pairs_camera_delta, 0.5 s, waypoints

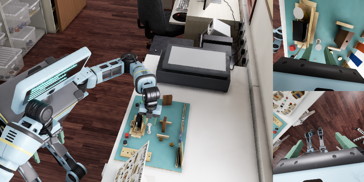R -338 229 1153, -1 76 65, -62 50 -61, 110. L 71 173 1609, -1 76 65, 98 14 -15, 40. Base. Camera 1257, 1 -76 -65

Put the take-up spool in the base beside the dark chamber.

L: position x=+0 y=+8 z=+6 rotation rx=-0.1 ry=+0.0 rz=+0.0
